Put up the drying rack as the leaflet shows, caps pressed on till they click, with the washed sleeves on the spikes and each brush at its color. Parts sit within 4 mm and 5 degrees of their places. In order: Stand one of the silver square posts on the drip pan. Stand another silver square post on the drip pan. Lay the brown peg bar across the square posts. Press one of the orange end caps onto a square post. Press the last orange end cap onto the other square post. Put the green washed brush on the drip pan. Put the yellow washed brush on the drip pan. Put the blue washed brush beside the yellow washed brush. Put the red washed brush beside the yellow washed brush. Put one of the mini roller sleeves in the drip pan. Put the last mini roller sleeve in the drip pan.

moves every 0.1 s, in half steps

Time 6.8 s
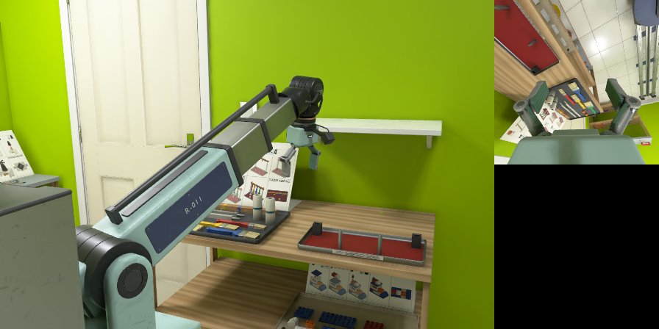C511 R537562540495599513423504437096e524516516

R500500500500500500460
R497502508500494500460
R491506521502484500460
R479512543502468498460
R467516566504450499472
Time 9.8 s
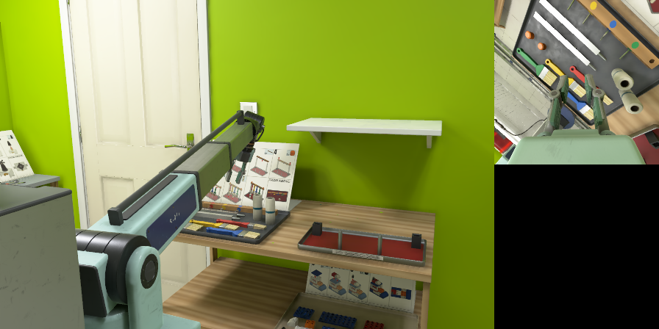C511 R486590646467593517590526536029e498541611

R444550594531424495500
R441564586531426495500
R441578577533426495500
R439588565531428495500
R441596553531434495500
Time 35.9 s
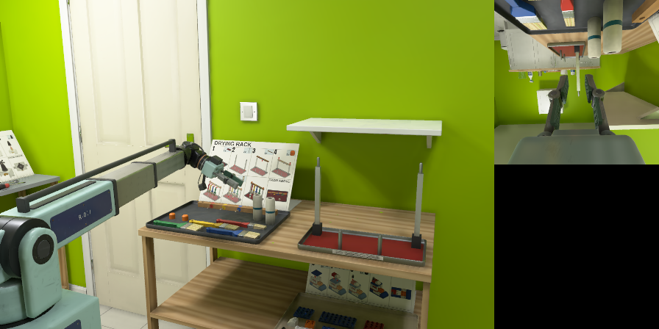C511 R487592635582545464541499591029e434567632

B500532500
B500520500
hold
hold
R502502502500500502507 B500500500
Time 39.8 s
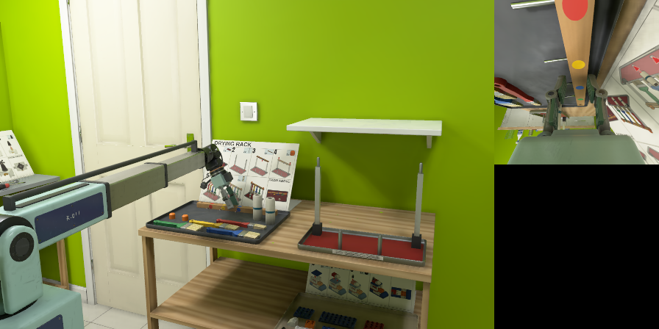C511 R484624678541589482540500591036e452573664

R500518500
hold
hold
hold
R500500500500500500475
hold
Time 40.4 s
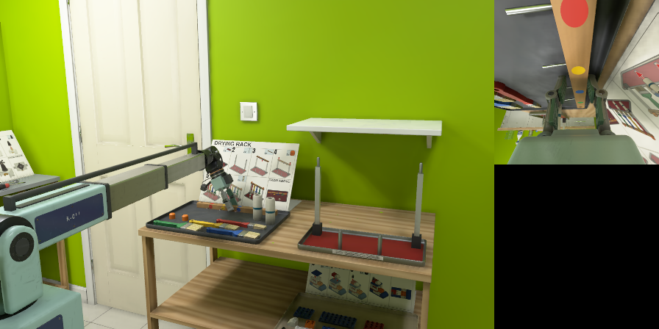C511 R484626678541589482540500591036e452576664

hold
hold
hold
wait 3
R502482500
R506460499502500500500
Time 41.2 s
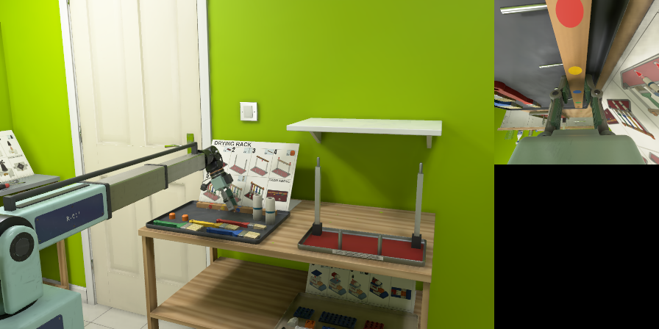C511 R484626678541589482540500591025e452575664

R522430500502498500500
R541410497504498499500
R565400484504496499500
R582400469507496497500
R592406446509496497500
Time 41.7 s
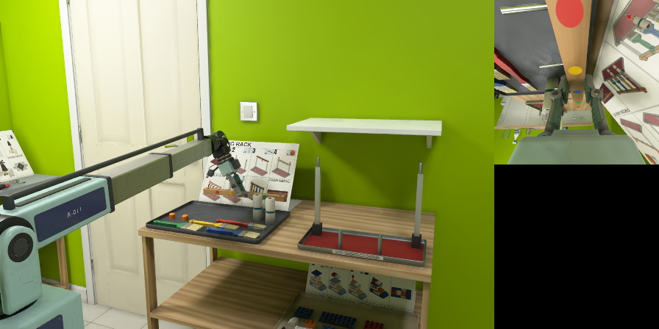C511 R494609675542590485539497592025e459561661

R595412428509496495500
R595418416509496495500
R594420408509496493500
R595426404511496496500
R595428402511496496500
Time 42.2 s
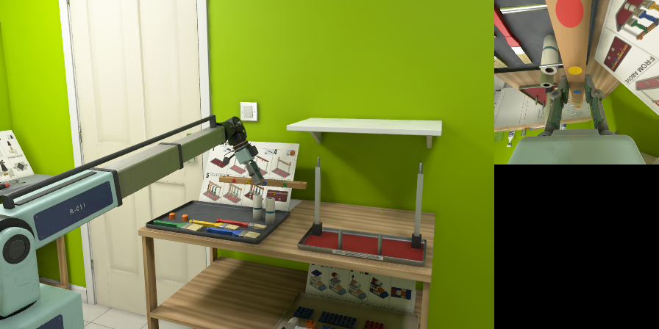C511 R512593658545589492536490593025e474547643

R595432400511496496500
R595432402509496495500
R597432400509496495500
R599430403509498493500
R602428409509498495500
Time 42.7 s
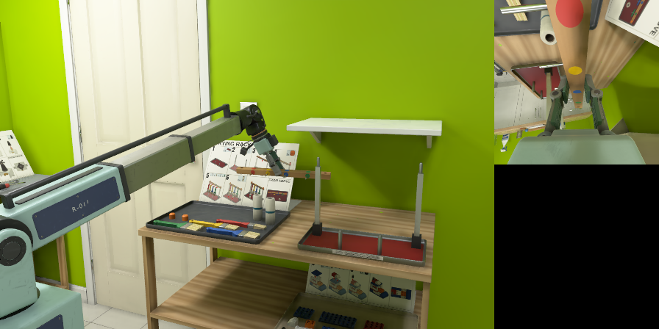C511 R529581641547588499533484593025e489536621

R605426416509498495500
R610426425507496497500
R615424432
R618424436500498498500
R620426437496500499500
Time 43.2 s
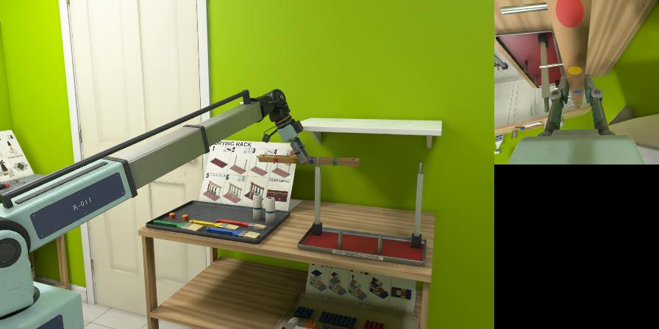C511 R552565625548587503531479593025e507523606

R619430430491502503500
R616436422487504504500
R612444411485506506500
R608450400483506505500
R605462394483508507500
